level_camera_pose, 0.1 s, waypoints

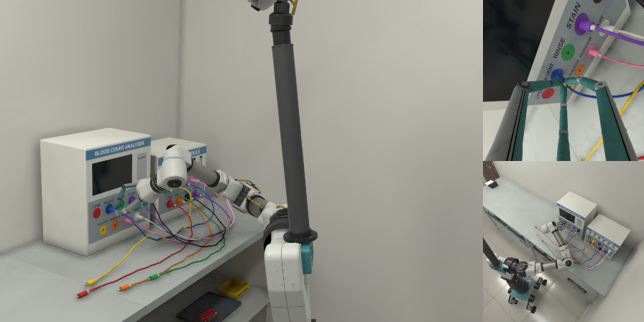R -397 607 1728, -71 58 40, 47 81 -34, 4, tips 0 -7 198, 8 5 199, -8 5 199. Base. Camera 1660, 1 23 97, 100 -6 0
R401652682429558540547581466004t500500500i500500500m500500500 B500500500

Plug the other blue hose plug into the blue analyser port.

R396651685429558540547582466000t500507498i487492494m513492494
